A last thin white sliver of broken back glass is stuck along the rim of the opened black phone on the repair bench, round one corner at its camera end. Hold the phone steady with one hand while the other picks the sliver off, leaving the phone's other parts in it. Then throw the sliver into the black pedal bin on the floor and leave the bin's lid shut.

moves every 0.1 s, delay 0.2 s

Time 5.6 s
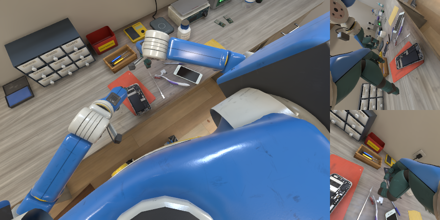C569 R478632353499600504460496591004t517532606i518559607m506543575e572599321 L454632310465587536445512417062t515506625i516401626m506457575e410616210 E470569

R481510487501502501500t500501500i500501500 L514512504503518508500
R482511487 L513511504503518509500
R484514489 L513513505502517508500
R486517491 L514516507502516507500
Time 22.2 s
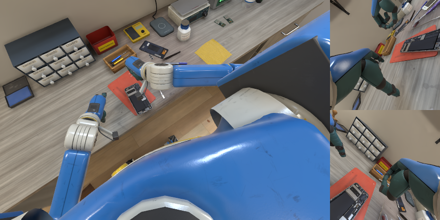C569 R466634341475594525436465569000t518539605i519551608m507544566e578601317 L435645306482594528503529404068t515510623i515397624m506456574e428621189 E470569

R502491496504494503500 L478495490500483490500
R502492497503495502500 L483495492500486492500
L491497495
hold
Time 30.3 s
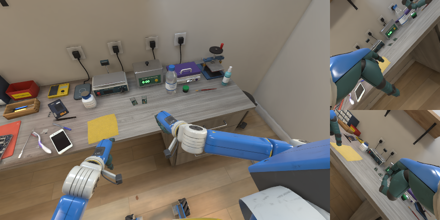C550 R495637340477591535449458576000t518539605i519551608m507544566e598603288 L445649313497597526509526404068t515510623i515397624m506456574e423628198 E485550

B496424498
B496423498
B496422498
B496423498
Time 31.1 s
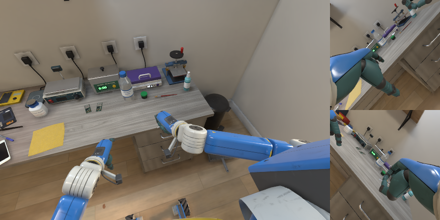C550 R495637340477591535449458576000t518539605i519551608m507544566e598603288 L445649313497597526509526404068t515510623i515397624m506456574e422628198 E485550

B497427499
B497428498
B496430498
B496431498
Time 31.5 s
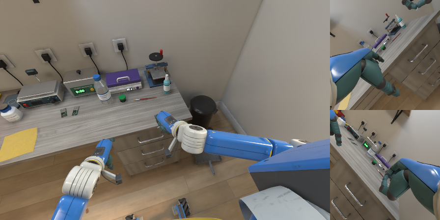C550 R495637340477591535450458575000t518539605i519551608m507544566e597603289 L445649313497597526509526404068t515510623i515397624m506456574e422628198 E485550

B497434498
B497435499
B497439499
B497442498
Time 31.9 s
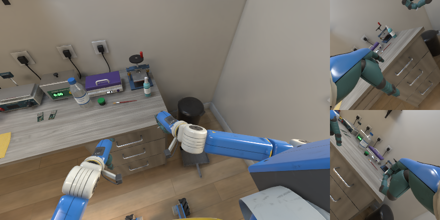C550 R495637340477591535450458576000t518539605i519551608m507544566e598603289 L445649313497597526509526404068t515510623i515397624m506456574e422628198 E485550

B497444498
B498447499
B498451499
B498455499
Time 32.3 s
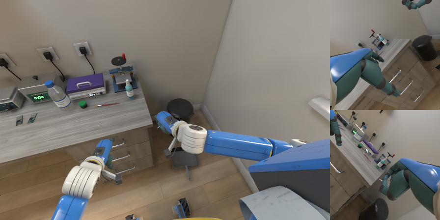C550 R495637340477591535450458576000t518539605i519551608m507544566e598603288 L445649313497597526509526404068t515510623i515397624m506456574e423628198 E485550

B498458499
B498461499
B498465499
B498469499
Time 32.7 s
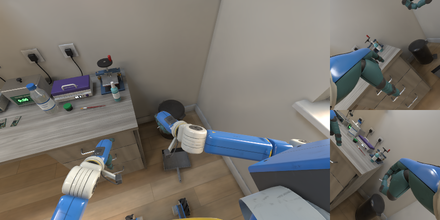C550 R495637340477591535450458576000t518539605i519551608m507544566e598603289 L445649313497597526509526404068t515510623i515397624m506456574e423628198 E485550

B499473500
B499478500
B499483499
B499487499
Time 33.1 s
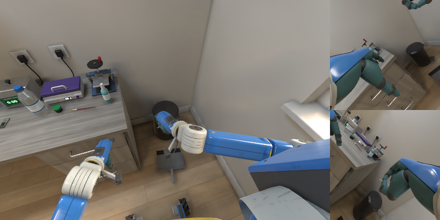C550 R494637340477591535450458576000t518539605i519551608m507544566e599603289 L445649313497597526509526404068t515510623i515397624m506456574e424628199 E485550

B500490500
hold
hold
hold
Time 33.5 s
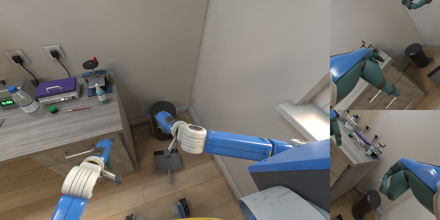C550 R494637340477591535450458575000t518539605i519551608m507544566e600603289 L445649313497597526509526404068t515510623i515397624m506456574e425628199 E485550

hold
hold
hold
hold
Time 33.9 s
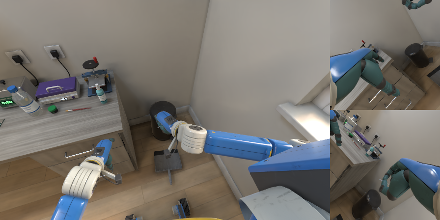C550 R495637340477591535449458576000t518539605i519551608m507544566e601603289 L445649313497597526509526404068t515510623i515397624m506456574e426628199 E485550

hold
hold
hold
hold
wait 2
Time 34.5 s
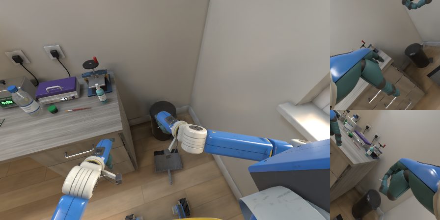C550 R495637340477591535449458576000t518539605i519551608m507544566e601603289 L445649313497597526509526404068t515510623i515397624m506456574e426628199 E485550

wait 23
Re497510490
Re492523476
R499499498e487532465
Re483533460
Re479532459
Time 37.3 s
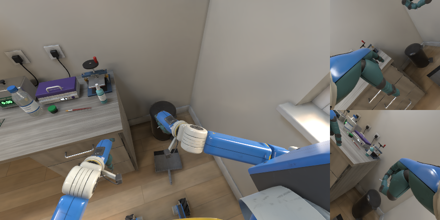C550 R495636340477591535449458576000t518539605i519551608m507544566e600607285 L445649313497597526509526404068t515510623i515397624m506456574e426628199 E485550

Re475530459
Re472528460
Rt500503499e468525460
Re464521461
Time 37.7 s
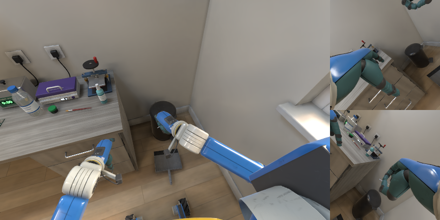C550 R495637340477591534449458576000t518539605i519551608m507544566e592620269 L445649313497597526509526404068t515510623i515397624m506456574e426628199 E485550

Re470515469
hold
R501499500
hold
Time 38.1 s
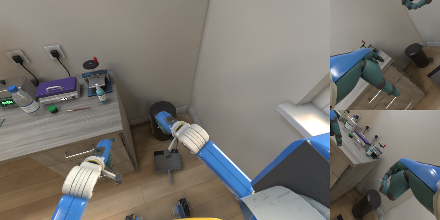C550 R495637340477591535450458576000t517539606i519551608m507544566e580628255 L445649313497597526509526404068t515510623i515397624m506456574e426628199 E485550

hold
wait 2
Lt509495502i500496499m500500502
Lt538472500i503488496m499497521
Lt558442486i507474486m497462549
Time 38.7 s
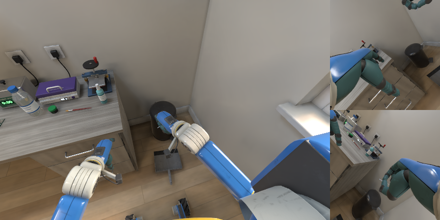C550 R495637340477591535449458576000t517539606i519551608m507544566e579629254 L445649313497597526509526404068t515510623i515397624m506456574e426628199 E485550

Lt550418465i509467478m498408538
Lt511413452i509469475m499399509
Lt483436462
Lt482469480
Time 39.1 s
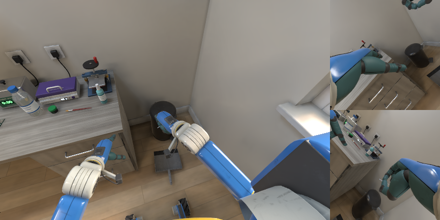C550 R495637340477591535449458576000t517539606i519551608m507544566e579629254 L445649313497597526509526404046t573460613i521375614m503423624e426628199 E485550

Lt487490496i501502502m500497498
Lt493503507i501509510m500535518
Lt490511514i502518516m501588506
Lt483518516i502528520m501602463
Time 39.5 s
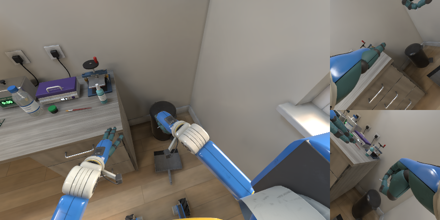C550 R495637340477591535449458576000t517539606i519551608m507544566e579629254 L445649313497597526509526404030t561399575i527356597m504353608e426628199 E485550

Lt479517512i502519513m501569441
Lt483511506i501512507m500524453
Lt489505501i500509504
Lt497503501i499507503m500500493
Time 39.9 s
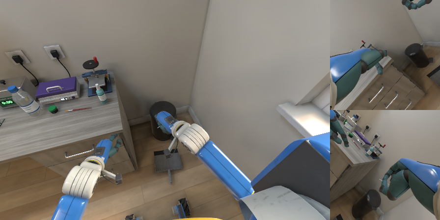C550 R495637340477591535449458576000t517539606i519551608m507544566e579629254 L445649313497597526509526404000t539416594i529383618m505460577e426628199 E485550

Lt499503500m500499495
R500500499 L500500499
R500503499e498505498 L500503499e500505500
R500507499e498510499 L500508499t500501500e500510500
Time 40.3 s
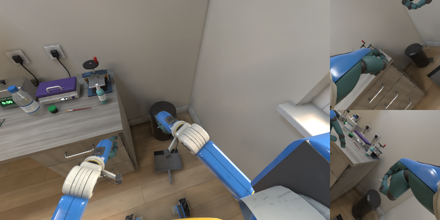C550 R495637340477591535449458576000t517539606i519551608m507544566e579629254 L445649313497597526509526404000t533420594i529390621m505460566e426628199 E485550

R500512499e499515500 L500512499e500514500
R500515499e500518500 L500515499e500518500
R500519499e500521500 L500519499e500521500
R500523499e500523499 L500523499e500522500
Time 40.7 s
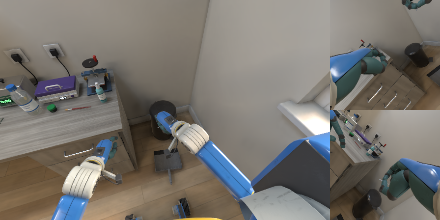C550 R495637340477591535449458576000t517539606i519551608m507544566e578629253 L445649313497597526509526404000t533422594i529390621m505459564e426628199 E485550

R500526499e500522498 L500526499e501522499
R501525499t501503499e500522498 L501526499e501522499
R501522499e500522499 L501522499e500522500
R500520499e500522500 L500520499e500522500
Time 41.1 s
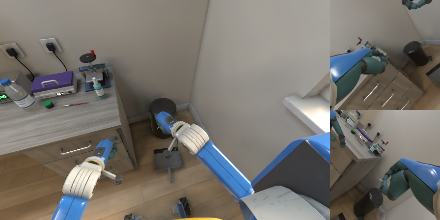C550 R495638340477591535449458576000t517539606i519551608m507544566e578629253 L445650313497597526509526404000t533422594i529390621m505459564e426628199 E485550

R500520499i501497498e500522501 L500520499e500522500
R500521499e500522501 L500521499e500522500
R500521499e500522500 L501521500e500522500
R500521499i500496498e500522500 L500521500e500522501
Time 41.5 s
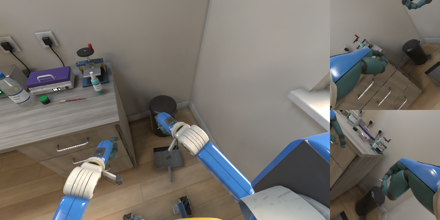C550 R495638340477591535450458576000t517539606i519551608m507544566e578629253 L445650313497597526509526404000t533422594i529390621m505459564e426628199 E485550

R500519499e500522500 L500519499e500522501
R500520499e500522500 L500520499e500522500
R500520499e500522500 L500521499e500522500
R500520499e500522500 L500521499e500522500
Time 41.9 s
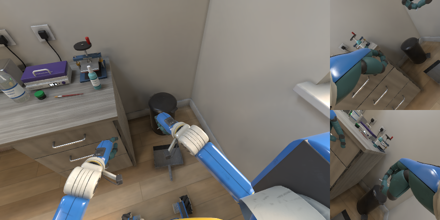C550 R495638340477591535449458576000t518539606i519551608m507544566e578629253 L445650313497597526509526404000t533422594i529390621m505459564e426628199 E485550

R500519500e500522501 L500519499e500522500
R500521500e500522500 L500521499e500522500
R501521499e500522500 L501521499e500522500
R501522499e500522499 L501522499e500522500
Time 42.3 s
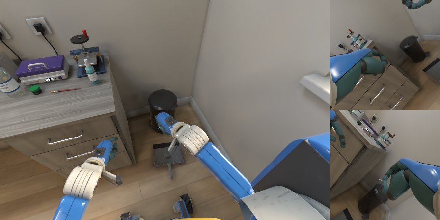C550 R495638340477591535449458575000t518539606i519551608m507544566e578629253 L445650313497597526509526404000t533422594i529390621m505459564e426628199 E485550

R500521499e500522500 L500520499e500522500
R500520499e500522501 L500519500e500522501
R500520499e500522501 L500520500e500522501
R500521499e500522500 L500521500e500523500
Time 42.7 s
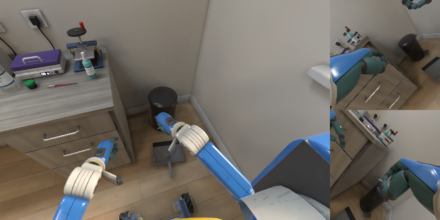C550 R495639340477591535450458576000t518539606i519551608m507544566e578629253 L445651313497597526509526404000t533422594i529390621m505459564e426628199 E485550

R500521500e500523500 L500521499e500522500
R500520500e500522500 L500520499e500522500
R500521499e500522500 L500521499e500522500
R500521499e500522500 L500521499e500522500
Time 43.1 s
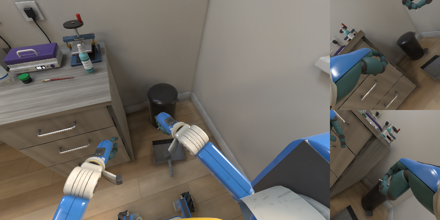C550 R495638340477591535449458576000t518539606i519551608m507544566e578629253 L445650313497597526509526404000t533422594i529390621m505459564e426628199 E485550

R501520499e500522500 L500521499e500523500
R501520500e500522500 L501521499e500523500
R500520499e500522500 L501521500e500522501
R500520499e500522500 L500520500e500522501
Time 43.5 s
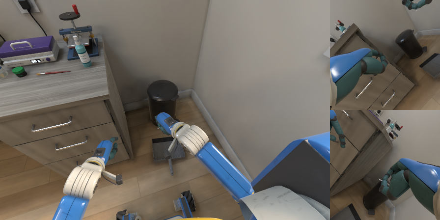C550 R495638340477591535449458576000t518539606i519551608m507544566e579629253 L445650313497597526509526404000t533422594i529390621m505459564e426628199 E485550

R500517499e500522501 L500517500e499522501
R500514500e500521503 L500513499e499521502
R500509500e500515502 L500508499e499515501
Re500508501 L500504499e500508501
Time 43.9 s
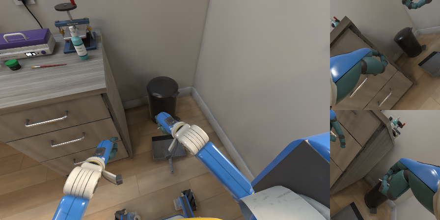C550 R495638340477591535449458576000t518539606i519551608m507544566e578629253 L445650313497597526509526404000t533422594i529390621m505459564e426628199 E485550

R500501499
R500500499
L500500500
hold
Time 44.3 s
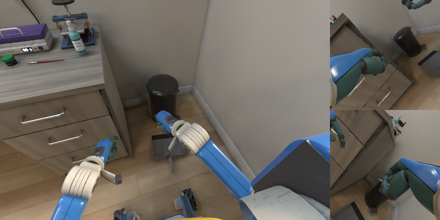C550 R495636340477591535449458575000t518539606i519551608m507544566e578629254 L445648313497597526509526404000t533422594i529390621m505459564e426628199 E485550

hold
hold
R501501500 L500501499
R501504500e500505500 L500504499e500505500
R500509499e500510500 L500509499e500510500
